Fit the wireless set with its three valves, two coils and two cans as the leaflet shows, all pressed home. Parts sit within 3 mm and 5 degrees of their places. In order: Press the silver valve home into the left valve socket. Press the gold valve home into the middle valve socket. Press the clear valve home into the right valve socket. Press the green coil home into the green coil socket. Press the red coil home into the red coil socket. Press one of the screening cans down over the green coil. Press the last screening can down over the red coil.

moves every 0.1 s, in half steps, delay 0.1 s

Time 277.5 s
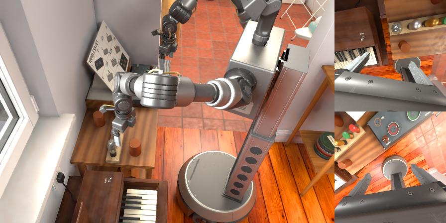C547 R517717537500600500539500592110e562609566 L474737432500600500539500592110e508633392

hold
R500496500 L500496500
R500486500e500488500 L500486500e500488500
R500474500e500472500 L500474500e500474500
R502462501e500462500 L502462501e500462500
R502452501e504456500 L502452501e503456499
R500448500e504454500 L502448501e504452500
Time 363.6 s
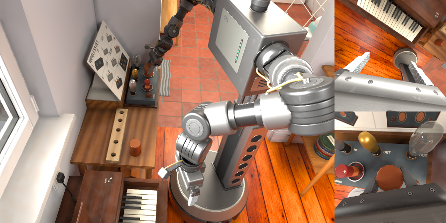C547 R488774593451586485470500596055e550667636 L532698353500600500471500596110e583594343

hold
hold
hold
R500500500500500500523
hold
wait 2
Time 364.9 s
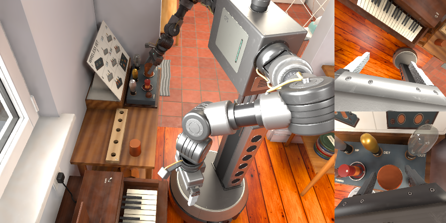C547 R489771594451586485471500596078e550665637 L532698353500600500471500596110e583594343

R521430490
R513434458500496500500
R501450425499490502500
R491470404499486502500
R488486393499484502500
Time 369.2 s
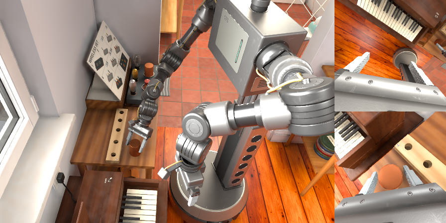C547 R480785449470581450414500552070e524717545 L532698353500600500471500596110e583594343

hold
R500500500
hold
R500500500500500500474
hold
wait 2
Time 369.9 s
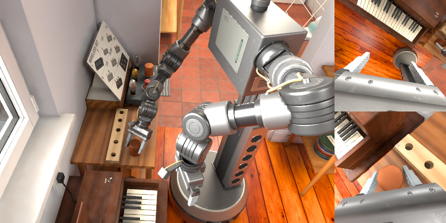C547 R480786448469581450414500552061e524717543 L532698353500600500471500596110e583594343

hold
hold
R500496500
R502484501
R500466507
R500448526500502500500
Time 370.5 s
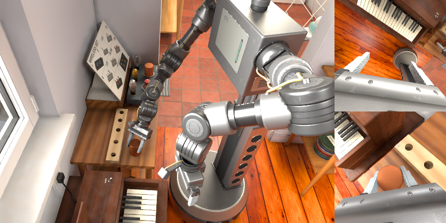C547 R480785448469581450414499552056e523717544 L532698353500600500471500596110e583594343

R498438551500504500500
R496438573498510499500
R494442591498514499500e506494587
R495448601500516500500e508492591
R495456604500516500500e515490588
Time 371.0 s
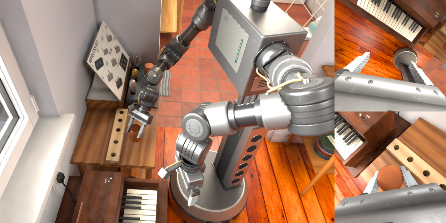C547 R479770463466581452418500557056e524716560 L532698353500600500471500596110e583594343

R496460607500518500500e519488586
R496462609500518500500e518482587
R499466609500518500500e519478586
R501470610500518500500e521472585
R502472611500518500500e522464588
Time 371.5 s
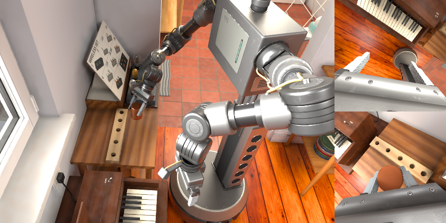C547 R478759491459581458428500569056e528712583 L532698353500600500471500596110e583594343

R504474612500518500500
R507476611500518500500
R510478611500518500500
R512482610500518500500
R514484611500518500500
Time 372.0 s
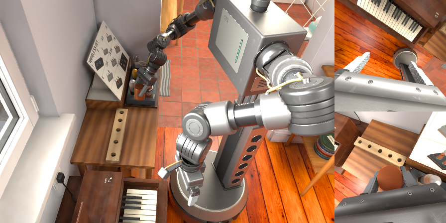C547 R479752520452581465440500580056e535701607 L532698353500600500471500596110e583594343

R517490611500518500500
R520496610500518500500
R525506606500514500500
R526516600502512501500
R519536570
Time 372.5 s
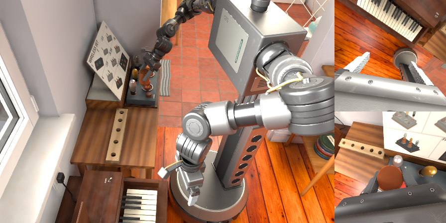C547 R484751550448581472454500589056e548682628 L532698353500600500471500596110e583594343

R511554538
R505562515
R502562504
R500552500
R500534500
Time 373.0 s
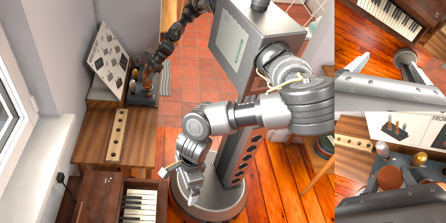C547 R487764560447581474456499590056e557683629 L532698353500600500471500596110e583594343

R503518499
hold
hold
hold
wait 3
R500500500498500503500
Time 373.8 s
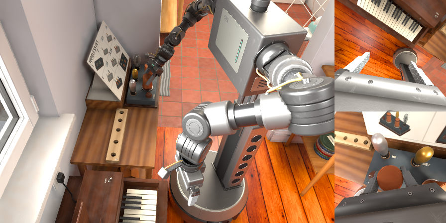C547 R487769560447581475456499590056e558687627 L532698353500600500471500596110e583594343

R500502500496500507500
R501506498495500511500
R503506499494500513500
R502506501496500509500
R501506503
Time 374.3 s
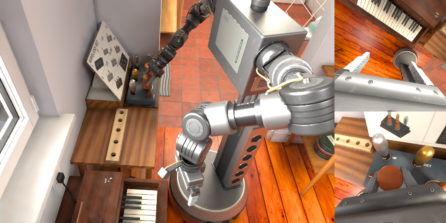C547 R487770560441575471456500590056e563689627 L532698353500600500471500596110e583594343

R503506502499500502500
R508504503
R506504502501500498500
R502504501504500493500
R498506499505500489500
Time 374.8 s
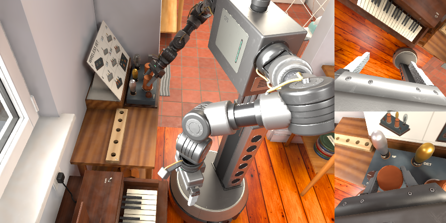C547 R488771560441575471456499590056e565689626 L532698353500600500471500596110e583594343

R495508497506500487500
R495508497504500491500
R496506500
R498506499501500498500
R498508499
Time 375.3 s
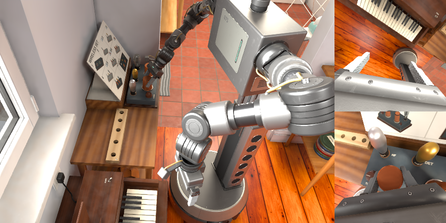C547 R487773560447580474456500590056e560690626 L532698353500600500471500596110e583594343

R500510500
R500514500
R500518500
R500522500
R500526500
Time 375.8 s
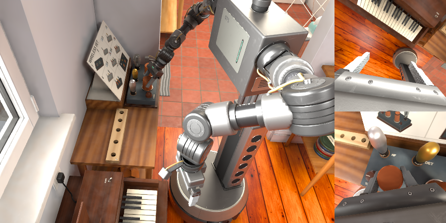C547 R487773560446581475456499590056e560690625 L532698353500600500471500596110e583594343

R500530500
R500534500
R502538501
R494504501500500500500
hold
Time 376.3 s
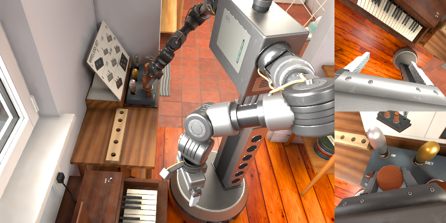C547 R487774560445579474457499590056e560691625 L533698352500600500471500596110e583594343

hold
hold
hold
hold
R494498501
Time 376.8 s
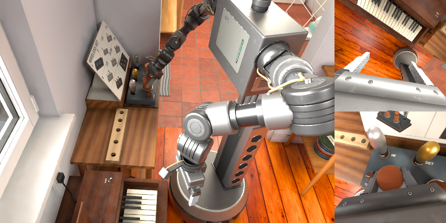C547 R487774560445580474457499590056e561691625 L532698353500600500471500596110e583594343

R494496501
hold
hold
R500500500
hold
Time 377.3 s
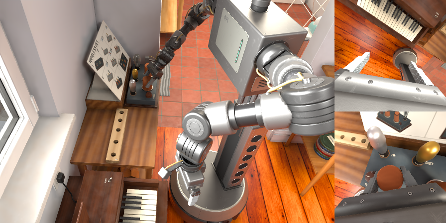C547 R487774560445580474457499590056e561691625 L532698353500600500471500596110e583594343

hold
L500502500
R500500500500500500527
hold
hold
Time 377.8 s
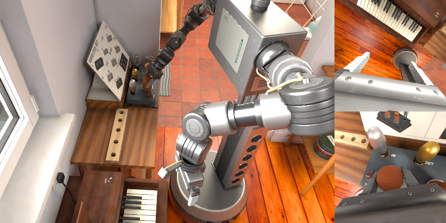C547 R487774560445580474457499590067e561691625 L532698353500600500471500596110e583594343

hold
R502494501
R507478504
R513458509
R523436508
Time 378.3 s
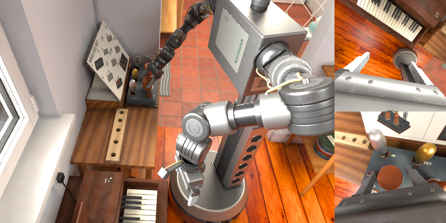C547 R488771560445580474457499590083e561689626 L532698353500600500471500596110e583594343

R525420495499500502500
R520414465496500507500
R512422434494500510500
R505436411495500511500
R499454397495500511500
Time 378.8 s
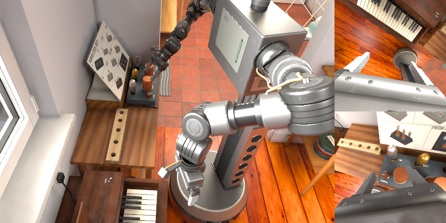C547 R493750552441576472457500590083e561681632 L532698353500600500471500596110e583594343

R495470390495500511500
R494480391495500511500
R493486403494500510500
R494490420496500507500
R495494445
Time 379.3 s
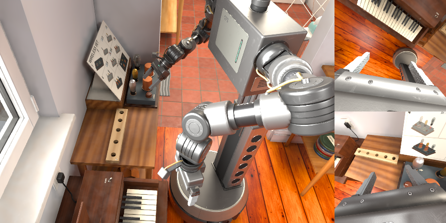C547 R491744525435569469457500590083e571709608 L532698353500600500471500596110e583594343

R498498470
R499500487
R498502499499500502500
hold
R502500501
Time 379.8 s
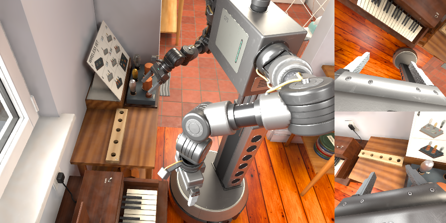C547 R491744519434568469457500590083e577718594 L532698353500600500471500596110e583594343

hold
hold
hold
hold
hold
hold
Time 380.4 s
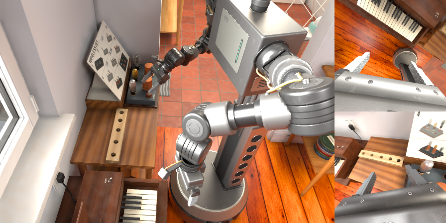C547 R491743519434568468457500590083e577718594 L532698353500600500471500596110e583594343

hold
hold
hold
hold
hold
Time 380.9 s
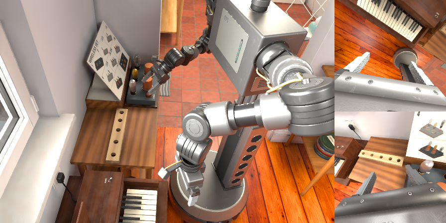C547 R491743519434568468457500590083e577718594 L532698353500600500471500596110e583594343

hold
hold
hold
hold
hold
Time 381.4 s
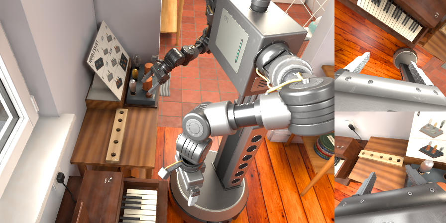C547 R491743519434568468457500590083e577718594 L532698353500600500471500596110e583594343

done
